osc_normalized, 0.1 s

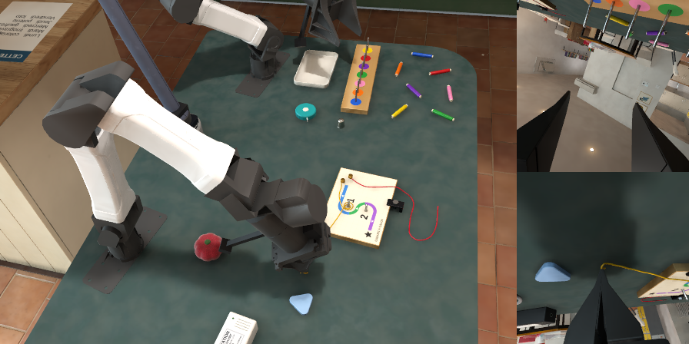R 401 -212 800, 46 22 -86, -44 90 0, 0. L 275 337 913, 91 -36 -20, 34 93 -15, 75. Camera 617 -631 1598, -37 56 -74, 88 46 -10

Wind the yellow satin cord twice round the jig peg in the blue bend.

[0.000, -0.012, 0.002, 0.000, -0.001, -0.005, 0.47, 0.000, 0.000, 0.000, 0.000, 0.000, 0.000, -1.00]
